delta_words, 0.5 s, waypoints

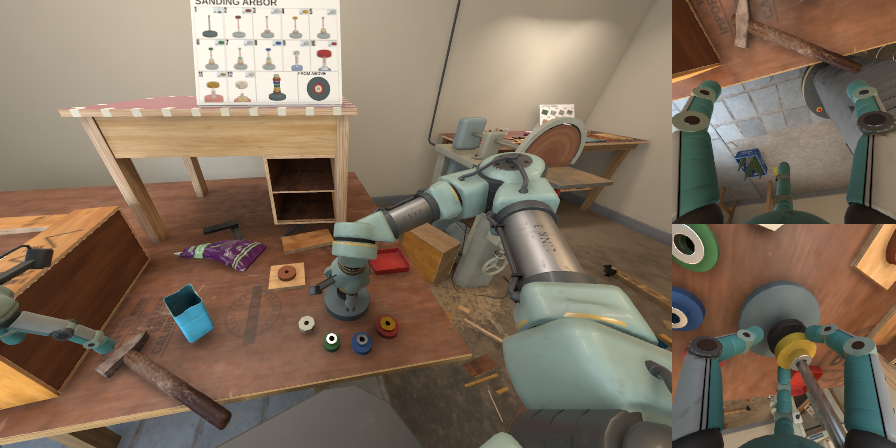R 32 468 401, -1 94 34, -3 -34 94, 55, tips 0 -35 146, 31 18 146, -31 18 146. L -401 316 135, 0 100 0, 91 0 42, 142, tips 0 82 147, 71 -41 147, -71 -41 147. Base. Head -25 33. Camera 1301, 0 55 84, 100 0 0

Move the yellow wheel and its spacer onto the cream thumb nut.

R up 26 close 23t500508498i488493496m512493497 L right 0 B500500500
